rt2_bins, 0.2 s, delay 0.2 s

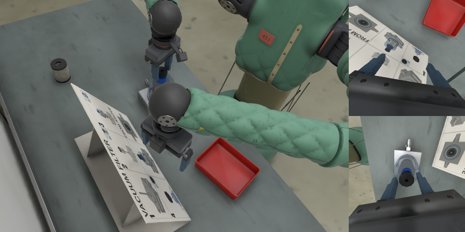R 608 -216 177, 0 1 -100, 100 -3 0, 50. L 847 -18 208, 0 0 -100, 0 100 0, 110. Camera 1153 170 897, -49 -28 -82, -60 79 9

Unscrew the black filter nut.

0 127 128 128 127 129 128 234 128 128 128 128 128 128 0
